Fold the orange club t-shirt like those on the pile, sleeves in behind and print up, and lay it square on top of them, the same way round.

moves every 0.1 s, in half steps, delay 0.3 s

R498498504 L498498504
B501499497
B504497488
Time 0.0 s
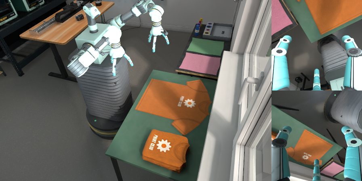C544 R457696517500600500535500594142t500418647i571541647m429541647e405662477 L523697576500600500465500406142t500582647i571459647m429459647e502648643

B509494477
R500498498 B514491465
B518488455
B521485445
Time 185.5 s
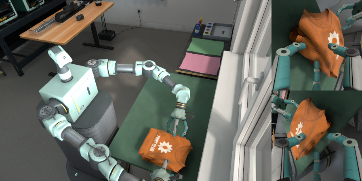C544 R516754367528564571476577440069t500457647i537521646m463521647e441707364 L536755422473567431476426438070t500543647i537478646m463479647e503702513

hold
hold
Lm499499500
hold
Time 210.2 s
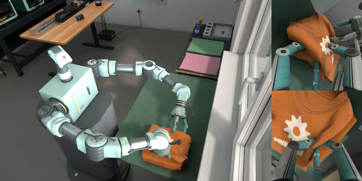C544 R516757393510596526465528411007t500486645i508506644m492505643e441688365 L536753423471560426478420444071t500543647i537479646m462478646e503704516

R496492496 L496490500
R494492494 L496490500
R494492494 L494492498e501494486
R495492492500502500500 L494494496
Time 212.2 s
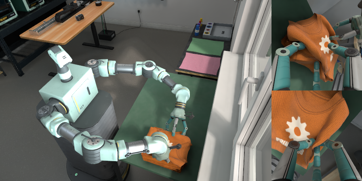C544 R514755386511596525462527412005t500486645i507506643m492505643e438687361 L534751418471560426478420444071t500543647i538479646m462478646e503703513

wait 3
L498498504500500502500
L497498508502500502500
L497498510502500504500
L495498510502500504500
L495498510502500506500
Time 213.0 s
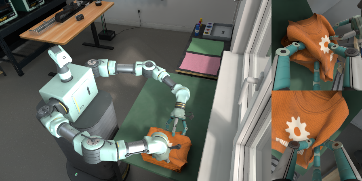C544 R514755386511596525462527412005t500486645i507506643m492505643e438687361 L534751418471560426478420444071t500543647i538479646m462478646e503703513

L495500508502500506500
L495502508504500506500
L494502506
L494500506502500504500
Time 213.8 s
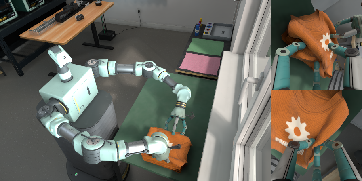C544 R514755386511596525462527412005t500486645i507506643m492505643e438687361 L534752421467560427483420442071t500543647i538479646m462478646e503703513

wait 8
Li499498499
hold
L496498500
L496498500500502500500
L496498498500504500500
L494498496500506500500
L492498495500506500500i500499501
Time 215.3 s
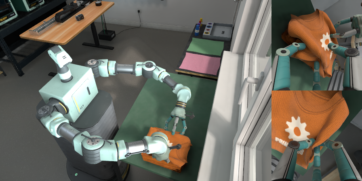C544 R514755386511596525462527412005t500486645i507506643m492505643e438687361 L534752421467560427484420442070t500543647i537478646m462478646e503703513

L492496493500508500500
L492496493500508500500i501500501
L493496491500510500500
L492498493500510500500
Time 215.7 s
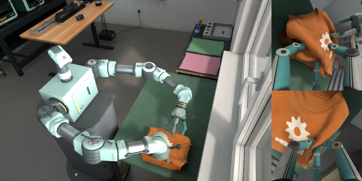C544 R514755386511596525462527412005t500486645i507506643m492505643e438687361 L534752420464560428482420443070t500543647i536478646m462478646e503703510

L491498491500510500500
L490498493502510500500
L490498493502510500500
L492496493500508500500i501500500
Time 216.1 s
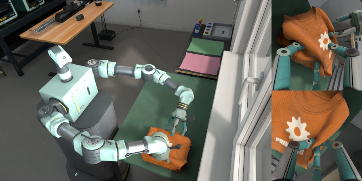C544 R514755386511596525462527412005t500486645i507506643m492505643e438687361 L533752419460559430479420444070t500543647i537478647m462478646e502704505

L490496493500508500500
L490498493500510500500
L490498493500510500500
L486496493500508500500e468522414
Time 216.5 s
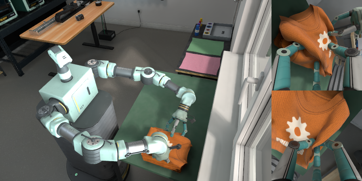C544 R514755386511596525462527412005t500486645i507506643m492505643e438687361 L532752417455560433475420445070t500543647i537479647m462478646e500704496

hold
L486494501
L488492503498502500500
L486492503i501499500
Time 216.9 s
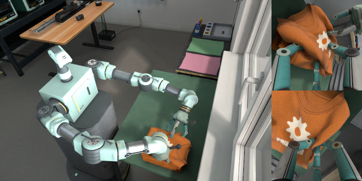C544 R514755386511596525462527412005t500486645i507506643m492505643e438687361 L532752416452560436473420446070t500543647i537479647m462478646e497707485

hold
hold
Li499500500
hold
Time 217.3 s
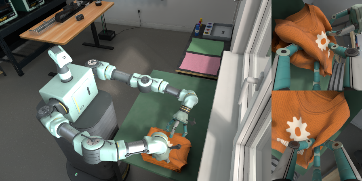C544 R514755386511596525462527412005t500486645i507506643m492505643e438687361 L532751415451559436472420447071t500543647i538478647m462478646e496707482

L490496505500500498500
hold
hold
hold
hold
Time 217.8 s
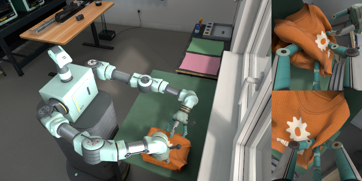C544 R514755386511596525462527412005t500486645i507506643m492505643e438687361 L531751415451560436472420447071t500543647i537478647m462478646e496707482

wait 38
L490494505
Le505498512
L490492505
L490490505500500500500e497502492
L490488505
L490488505
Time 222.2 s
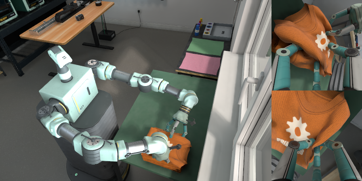C544 R514755386511596525462527412005t500486645i507506643m492505643e438687361 L531751415451560436471420447071t500543647i537478647m462478646e496706484

L491490507
L493488512500498500500e510494523
L495488514
L495486518500496498500
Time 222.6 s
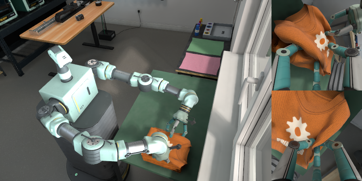C544 R514755386511596525462527412005t500486645i507506643m492505643e438687361 L531750415451560436472420447071t500543647i537478647m462478646e496706484

L495488520498494498500
L496490522498492498500
L498492522498492498500
L500494522498490496500
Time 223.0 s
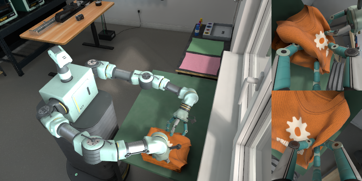C544 R514755386511596525462527412005t500486645i507506643m492505643e438687361 L532748417453560436472420446071t500543647i537478647m462478646e500703493

L500496524498490496500
L502496526498490498500
L504496526498490498500
L506496528498490498500
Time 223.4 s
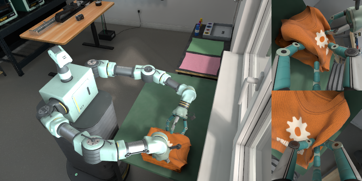C544 R514755386511596525462527412005t500486645i507506643m492505643e438687361 L533747420456560433473420446071t500543647i537478647m462478646e502702502

L508494531498490496500
L508492531498490496500
L506488532498490496500
L504484532498490498500
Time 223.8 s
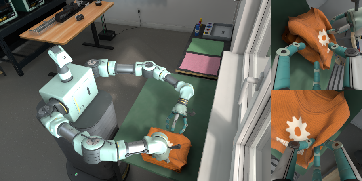C544 R514755386511596525462527412005t500486645i507506643m492505643e438687361 L535747425462560429476420445071t500543647i537478647m462478646e503701514

L502478534500492498500
L500474534500494498500
L500470532500496498500
L498470530498496500500
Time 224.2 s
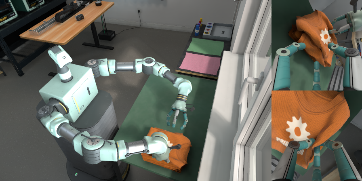C544 R514755386511596525462527412005t500486645i507506643m492505643e438687361 L536746430468560427477420445071t500543647i537478647m462478646e503700521

L496472526498496500500
L496476522
L495480516500498498500
L497484512
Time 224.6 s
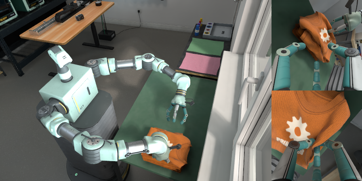C544 R514755386511596525462527412005t500486645i507506643m492505643e438687361 L537741436471560426479420444071t500543647i537478647m462478646e503698528

L495490508
hold
L496496502
hold
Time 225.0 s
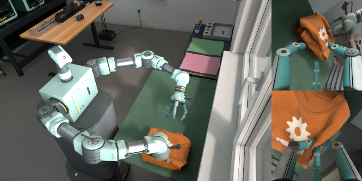C544 R514755386511596525462527412005t500486645i507506643m492505643e438687361 L537738439472560425479420444071t500543647i537478647m462478646e502696533

hold
R496496498t500510495i491493494m508494495
Rt500497499i505501500m495502500
R496494496t500481501i520510503m480511503
R494494496t500477501i525513503m475514503
R494492494t500480501i522512503m479512503
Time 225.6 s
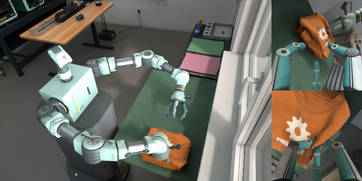C544 R514755386511596525462527412007t500485645i508506643m492505643e438687361 L537737440472560425479420444071t500543647i537478647m462478646e502696533

R492492493t500491500i511506501m489506501
R493490491
R493488491m499500500
R493486491
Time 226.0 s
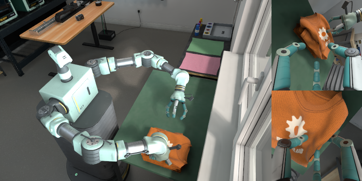C544 R514754385511596525462527412056t500463646i531518647m469518646e438686361 L537738440472560425479420444071t500543647i537478647m462478646e502696533

R493484489
R493482489
R493480489
R493480491500502498500
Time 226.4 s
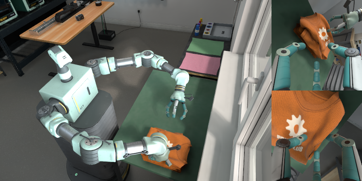C544 R513752383511596525462527412060t500462646i533519647m467519646e437685360 L537738440472560425479420444071t500543647i537478647m462478646e502696533

R492478493500504498500
R492474495500508498500
R490468495500510498500
R488460493498514498500
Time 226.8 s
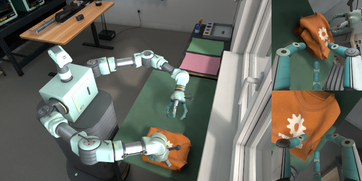C544 R512749382512596525461527412060t500462646i533519647m467519646e435683358 L537738440472560425479420444071t500543647i537478647m462478646e502696533

R484452493498518498500
R482446497496524498500
R478444500496528496500
R474442504496532496500
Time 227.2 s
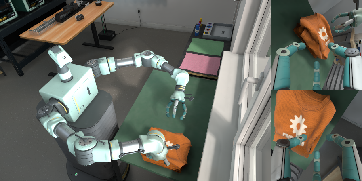C544 R511744380514596523456527415060t500462646i533519647m467519646e433680357 L537738440472560425479420444071t500543647i537478647m462478646e502696533

R469442508496534494500
R469444512496536494500
R467446514494536496500
R467446518494536496500
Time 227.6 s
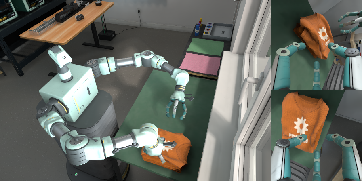C544 R507733381521596517440527425060t500462646i533519647m467519646e426671353 L537737440472560425479420444071t500543647i537478647m462478646e502696533

R465446520496536496500
R465446520496536496500
R465446520496534496500
R464448522496530496500e481454513
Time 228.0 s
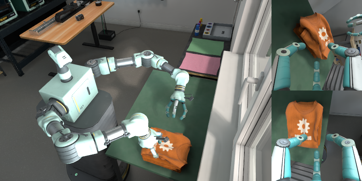C544 R503725383527596510427527437060t500462646i533519647m467519646e421665352 L537738440472560425479420444071t500543647i537478647m462478646e502696533

R466448522496526496500
R466448522498526496500
R468448522498526498500
R468448522498524498500
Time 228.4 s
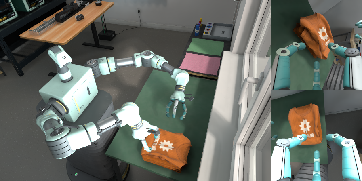C544 R496714387531595501416528454060t500462646i533519647m467519646e415655353 L537738440472560425479420444071t500543647i537478647m462478646e502696533

R468448522496524498500
R469450520496524496500
R473452518496522496500
R475460516498520498500
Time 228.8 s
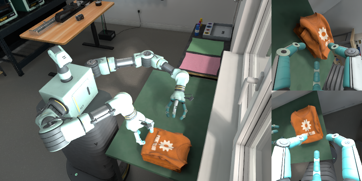C544 R492706390532594495411529466060t500462646i533519647m467519646e413650355 L537738440472560425479420444071t500543647i537478647m462478646e502696533

R479466513498516498500
R483474511498512500500
R487478507498508500500
R492486505500506500500
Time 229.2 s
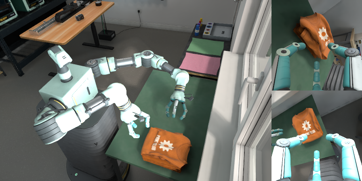C544 R487698393533594489407530478060t500462646i533519647m467519646e410643358 L537737440472560425479420444071t500543647i537478647m462478646e502696533

hold
hold
hold
L494496494
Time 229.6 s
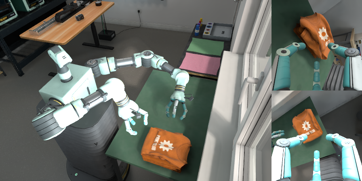C544 R485695394533593486406531483060t500462646i533519647m467519646e409640360 L537738440472560425479420444071t500543647i537478647m462478646e502696533

L493496485502500500500
L490496473
L488496465504500498500
L487496457
L486496449504500496500e505490452
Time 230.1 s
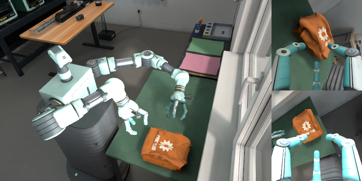C544 R485695394533593486406531483060t500462646i533519647m467519646e409640360 L537737439472560425479420444071t500543647i537478647m462478646e502696532

L484496445506498496500e504484450
L484494443
L482494443
L482496441
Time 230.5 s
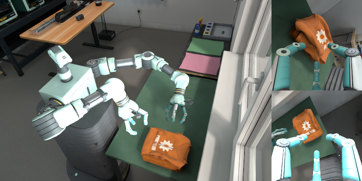C544 R485695394533593486406531483060t500462646i533519647m467519646e409640360 L535737432473562426478421442071t500543647i537478647m462478646e503695527

L482500445
L484508449
L487516461500500500500
L488522471
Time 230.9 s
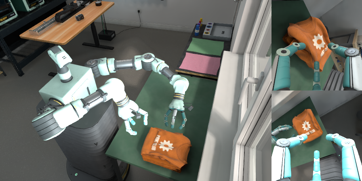C544 R485695394533593486406531483060t500462646i533519647m467519646e409640360 L533737421474564428478423440071t500543647i537478647m462478646e503693518

L491522483
L493518489
L496514496
L496508502
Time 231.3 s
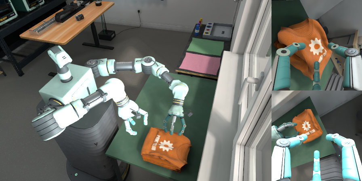C544 R485695394533593486406531483060t500462646i533519647m467519646e409640360 L530741413473564428478423440071t500543647i537478647m462478646e503695511

L498506504
L498506506
L499510508
L501512510
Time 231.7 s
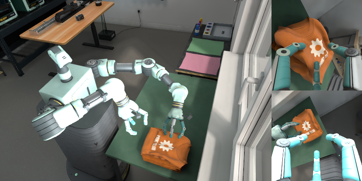C544 R485695394533593486406531483060t500462646i533519647m467519646e409640360 L530743412474564428478423440071t500543647i537478647m462478646e503697511

L501514510
L501512510
L501510512
L501508512
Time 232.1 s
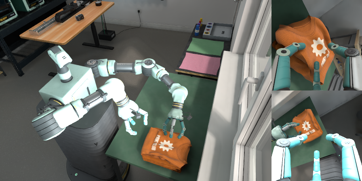C544 R485695394533593486406531483060t500462646i533519647m467519646e409640360 L530745413474564428478423440071t500543647i537478647m462478646e503698511

L501506514
L501506514
L501504514m501500500
L503504514
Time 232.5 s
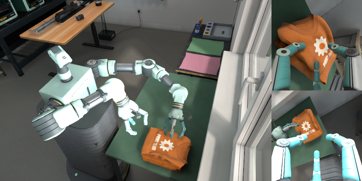C544 R485695394533593486406531483060t500462646i533519647m467519646e409640360 L531748415474564428478423440071t500543647i537478647m462478646e503699512

L503500514
L503498516
L501496514i501500500
L501494514
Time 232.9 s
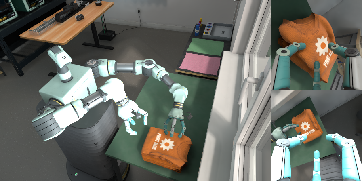C544 R485695394533593486406531483060t500462646i533519647m467519646e409640360 L532749417474564428478423440070t500543647i537478647m463479646e503700514

L501490512
L501486512
L503482512m499499501
L503478514
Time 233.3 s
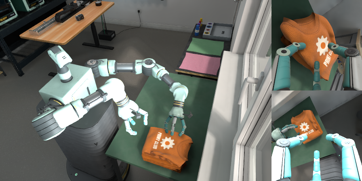C544 R485695394533593486406531483060t500462646i533519647m467519646e409640360 L533749419474564428478423440070t500543647i537479647m463479646e503700516

L505472516
L505466518m501500500
L503460520
L500456524
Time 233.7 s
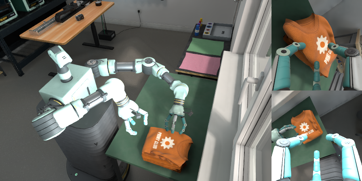C544 R485695394533593486406531483060t500462646i533519647m467519646e409640360 L534746422474564428478423440071t500543647i538479647m462478647e503698518

L500452528
L496454532
L494456532
L494462530
